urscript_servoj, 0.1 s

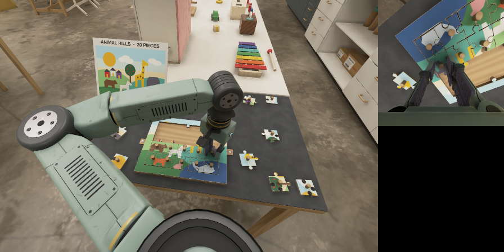R joints -64 93 80 135 81 95 139, 562 -19 35, 0 0 -100, 50 87 0, 26. Torso joints 583. Base. Camera 233 12 529, 65 10 -75, 15 -99 0
servoj([-1.1226, 1.6233, 1.4026, 2.3524, 1.4153, 1.6526, 2.4247])
rq_move(199)
set_torso([0.583])
set_base([0.000, 0.000, 0.0000])

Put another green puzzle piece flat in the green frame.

servoj([-1.1255, 1.6412, 1.3626, 2.3440, 1.3756, 1.6692, 2.4254])
